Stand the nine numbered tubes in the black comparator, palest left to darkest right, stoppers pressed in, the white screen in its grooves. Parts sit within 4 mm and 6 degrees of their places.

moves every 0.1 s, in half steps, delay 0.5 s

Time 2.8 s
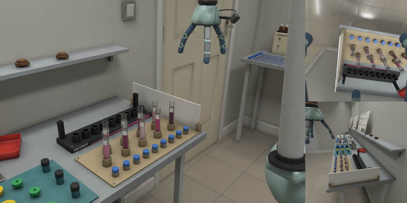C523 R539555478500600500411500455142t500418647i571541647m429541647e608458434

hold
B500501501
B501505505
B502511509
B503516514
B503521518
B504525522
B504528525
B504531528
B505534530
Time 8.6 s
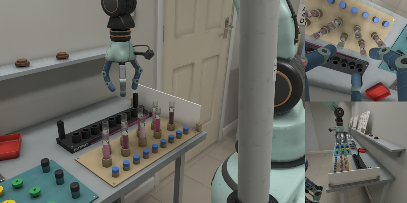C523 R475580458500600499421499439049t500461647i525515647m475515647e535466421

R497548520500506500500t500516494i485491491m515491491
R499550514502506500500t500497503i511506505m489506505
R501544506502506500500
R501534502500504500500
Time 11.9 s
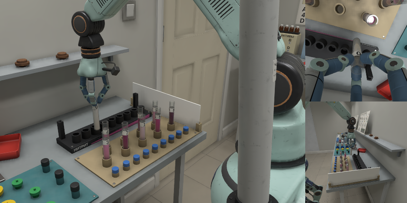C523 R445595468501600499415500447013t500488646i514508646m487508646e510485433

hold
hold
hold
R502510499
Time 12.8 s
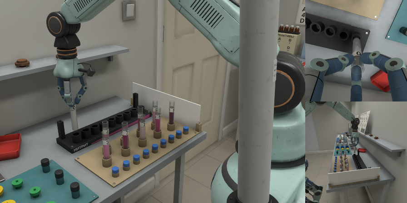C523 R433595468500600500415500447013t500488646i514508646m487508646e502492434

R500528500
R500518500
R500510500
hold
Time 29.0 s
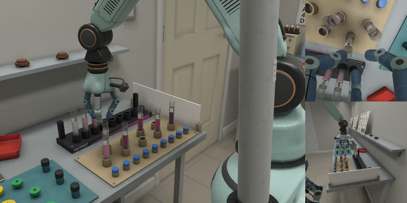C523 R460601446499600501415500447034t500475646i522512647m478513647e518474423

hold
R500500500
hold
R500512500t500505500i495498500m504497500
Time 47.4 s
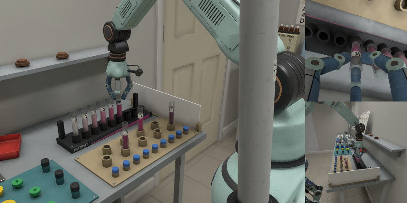C523 R467606504499600500416499445025t500479646i517510646m482510646e516492451

R541494461
R561512443499502498500
R571520435
R571520435498502500500
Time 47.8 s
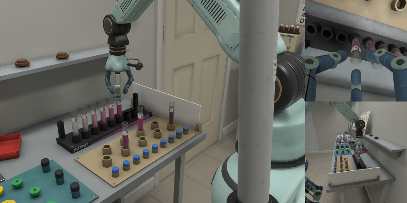C523 R468598503499600500416499445034t500475646i522513646m479512646e518488449

R556516448498502500500
R537510466
R518506484
hold
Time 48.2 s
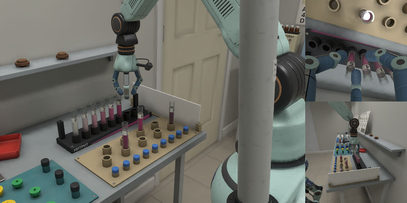C523 R480599492499600500416500446034t500475646i522513646m479512646e524480443

hold
hold
R500524500t500504500i496498500m503498500
R500544502
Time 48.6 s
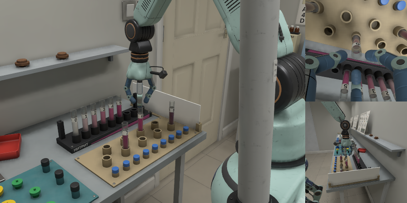C523 R488602484499600500415499447034t500475646i522513646m479512646e529475439

R498540501i496497500
R500526500t500504501i496497500m503498501
Ri496497500m503498501
R500504500t500504500i496498500m504498500
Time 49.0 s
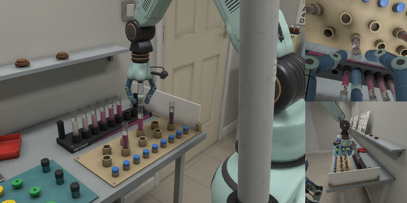C523 R489604484500600499415499447033t500476646i521512646m479512646e528476440

Rt500505500i496498500m505497500
R500498500t500505500i496498500m505497500
R500486500t500501500i499500500m501499500
R500474500t500507496i490494494m510494494
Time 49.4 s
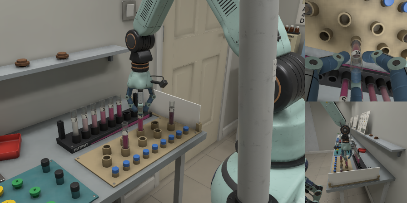C523 R488610484500600499415499447023t500481647i516509647m483510647e525479443

R500460500t500514492i481489488m519489488
R500450502t500519489i476486483m524486483
R493444511i477487484m523487484
R486448525
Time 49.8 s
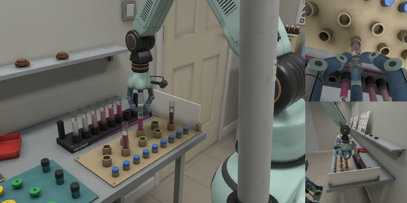C523 R488609484499600499415499447017t500484647i514508647m485509648e525479442

R473468551
R459488576
R449502590
R450504593
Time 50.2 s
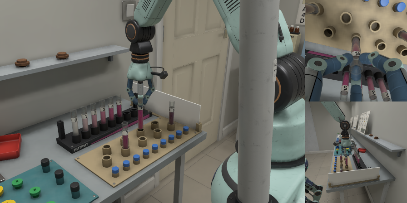C523 R488599485499600500415499447013t500486646i512507646m487508646e529475438

R462502573502502500500
R474502547
R487500521
R497500505
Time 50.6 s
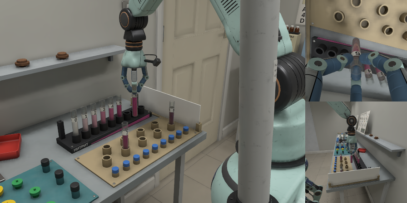C523 R480595500500600499415499447013t500486646i512507646m487508646e525481445

hold
hold
R500510500501500502500
R500520500
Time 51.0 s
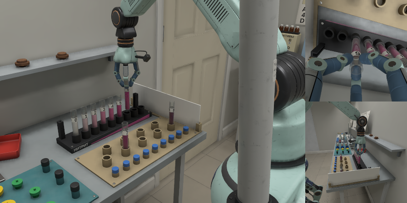C523 R474595511500600499415500448013t500486646i512507646m487508646e521489452

R502526499
R500528498
R500532500
R500534502
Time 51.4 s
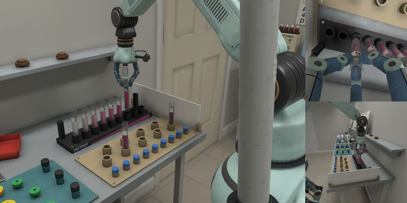C523 R474596512499600500415499448013t500486646i512507646m487508646e521489452

R500528500
R500518500
R500508500
hold
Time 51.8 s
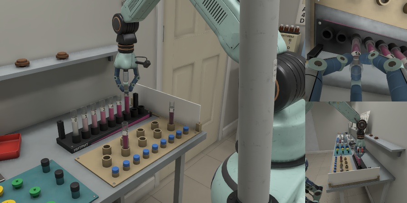C523 R474602511499600500415499448013t500486646i512507646m487508646e520491454

hold
Rt500509495i488493493m512493493
R500498500t500500499i499500500m501500500
Rt500498500i502501500m498501500
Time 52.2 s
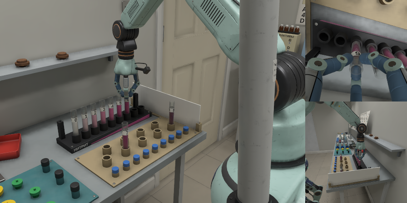C523 R474607512499600500415499448013t500486646i512507646m487508646e519493455

Rt500496500i503502500m497502500
R500498500t500492500i507504499m493504499
R500490500t500492500i507504500m493504500
R500470500m495503500
R500452498
R500454490
R502468476
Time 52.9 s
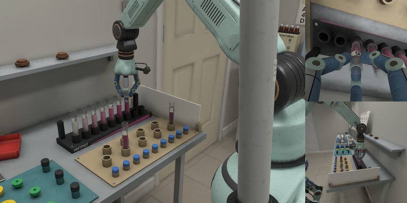C523 R474606512499600500415499448021t500482646i515509646m484509646e519493455

R502488451
R504502427
R505508411
R507510403
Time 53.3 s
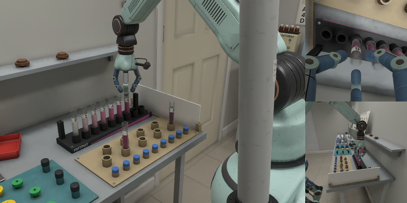C523 R474599511498600500415499448034t500475646i521512646m478513646e521489452

R508510401
R506512401499500498500
R506512401
R505510402
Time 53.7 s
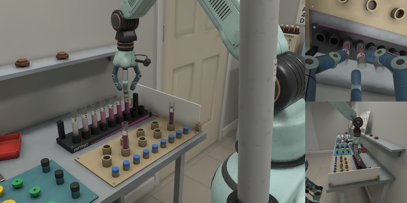C523 R474597499498600501415499448035t500475646i521512646m478513646e523482444

R507510405
R507510411
R504508433
R502504459
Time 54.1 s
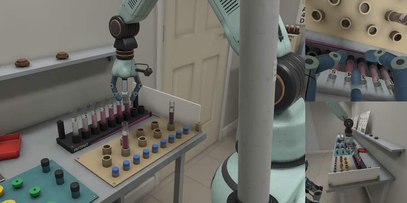C523 R475599477499600501415500448035t500475646i521512646m478513646e524475434

R500502482
hold
hold
hold
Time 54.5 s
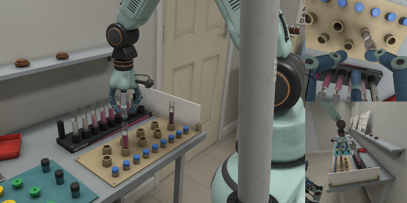C523 R477602457499600501415500448035t500475646i521512646m478513646e525472427

R500522500498498500500t500504500i496498500m504498500
R500544500
R500542502
R500526502t500504500i496498500m504498500
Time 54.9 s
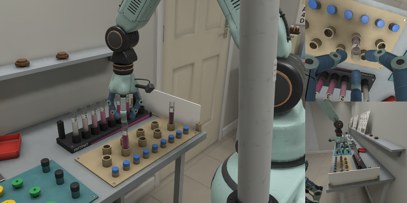C523 R477602453499600500415500448035t500475646i521512646m478513646e525471426

Rm504498500
R502504500t500504500i496498500m504498500
Rt500504500i496498500m504498500
R500498500i496498500m504498500
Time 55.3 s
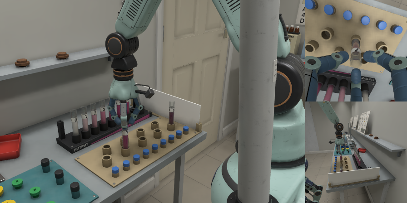C523 R477609454500600499415499447027t500478646i518511646m481511646e521475429

R500486500i501500500m500499500
R500474500t500506497i491495495m508495495
R500460500t500513493i482490489m517490489
R500450500t500518490i476486484m523487484
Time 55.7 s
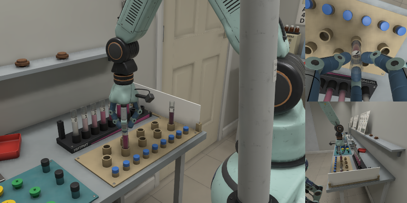C523 R477610454500600499415499447018t500483646i514509647m485509647e520475429

R502446511t500517491i478487485
R502448525m522488486
R505466555
R509484582
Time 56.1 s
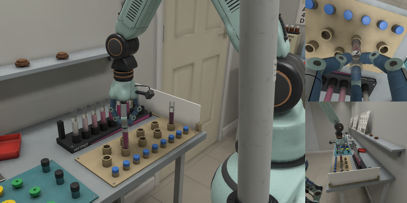C523 R477605454500600499415499447015t500485646i513508646m487508646e524473427

R512496602
R513500608
R512500610
R513500608
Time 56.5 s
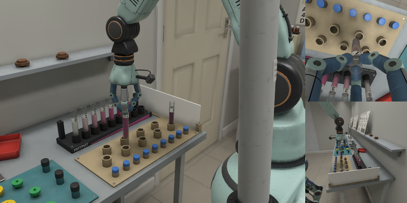C523 R478594460499600499415499447014t500485645i512507646m487507645e529470426

R512500610
R510502610
R502502608
R494504599
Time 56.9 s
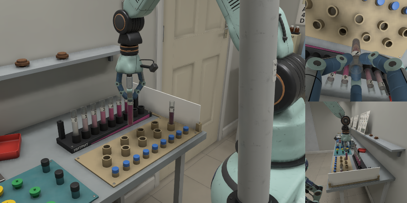C523 R480594483500600499415499447014t500485645i512507646m487507645e528474436

R490506576
R488504549
R490502522
hold
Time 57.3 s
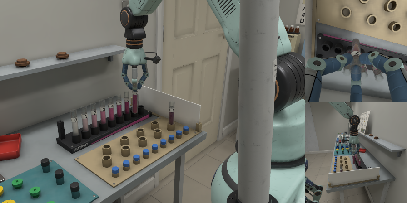C523 R483594507500600499415499447014t500485645i512507646m487507645e526483449

hold
R500498498502500500500
hold
R500500500
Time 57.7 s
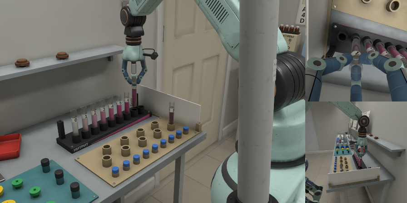C523 R481595519500600499415499447014t500485645i512507646m487507645e524490456

hold
R498510500
R498518500499500498500
R498524500
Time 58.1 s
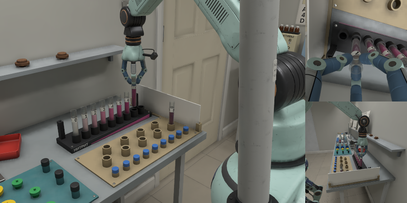C523 R481595519500600500415500447014t500485645i512507646m487507645e524490455

R500526502
R500532500
R500534500
R500528500
R500520500
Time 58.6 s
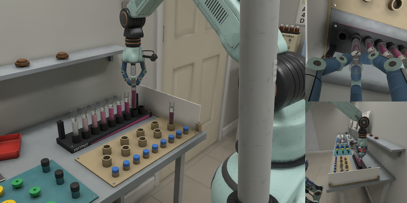C523 R480598519501600499415500447014t500485645i512507646m487507645e523492457

hold
hold
R500500500
hold
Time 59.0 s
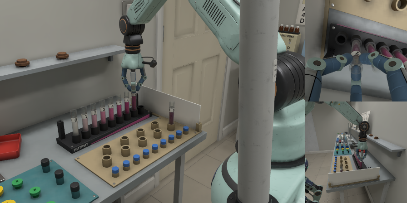C523 R480605519501600499415500447014t500485645i512507646m487507645e521495459

Rt500513494i483490490m516491491
Rt500504498i494497497m506497497
R500498500t500499500i501500500m499500500
Rt500497500i503501500m498501500
Rt500495500i504502500m496502500
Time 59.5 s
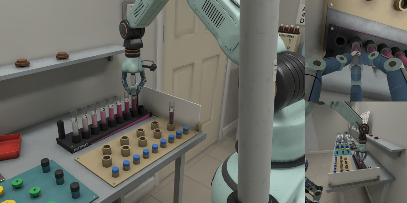C523 R480606519501600499415500447015t500484646i513508646m487508646e521495459

R500496500t500492500i507505500m493504500
R500490500i506504500
R500472500
R502454499t500499501m498501501
R508454494
R517468490
R538488480
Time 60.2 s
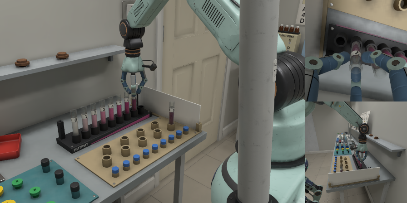C523 R480606519501600499415500447028t500477646i519511646m481511646e521495459

R557504469
R572512460
R578512457500500500500
R581512456
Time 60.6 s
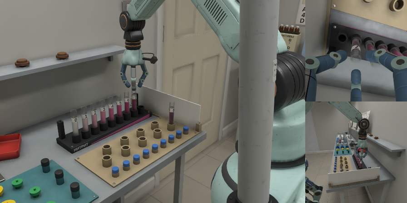C523 R482597518500600500415500447034t500475647i521512646m478512647e524489455

R581514454500500500500
R576514457
R569512461
R553508470
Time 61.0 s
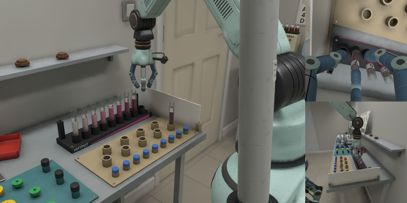C523 R495598511500600500415500447034t500475647i521512646m478512647e531481450

R533504481
R515502491
hold
hold
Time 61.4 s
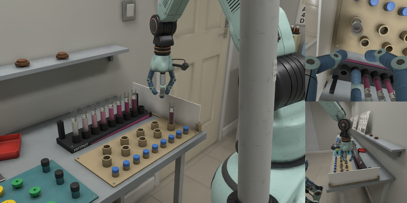C523 R512601501500600500415500447034t500475647i521512646m478512647e538475445

hold
R502524500t500506500i497498501m505497500
R502544500
R500542502t500506500i496498501m505497500
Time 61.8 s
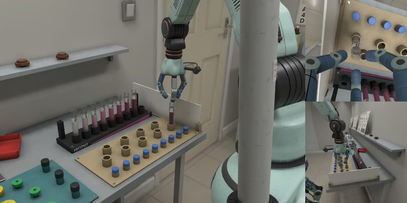C523 R518602498500600500415500447034t500475647i521512646m478512647e540473444

R500526502t500506500i495497500m505497500
R500512500t500506500i495497500m505497500
Rt500506500i494497500m505497500
Rt500501499i497498499m501499499
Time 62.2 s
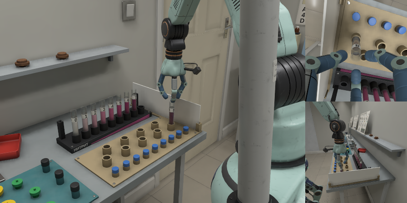C523 R518605498500600500415500447030t500478647i520512647m480511647e539476447

R500498500t500508496i490494494m510494494
R500488500t500515492i482489488m519489488
R500474500t500520488i476486483m525486483
R500460498t500519489
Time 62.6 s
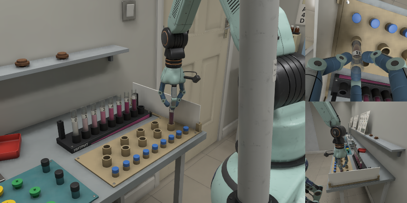C523 R518610498500600500415500447017t500485647i516509647m485508647e538477449

R500450500i477487485m524487484
R495448505
R486452513
R471468528
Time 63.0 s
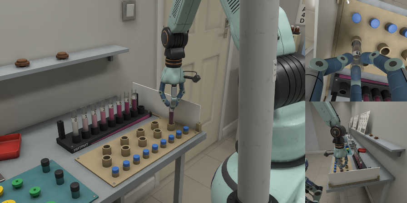C523 R518608498500600500415500447014t500486647i514508646m487507646e539476447

R457484541
R444496552
R434500560500502502500
R431502563
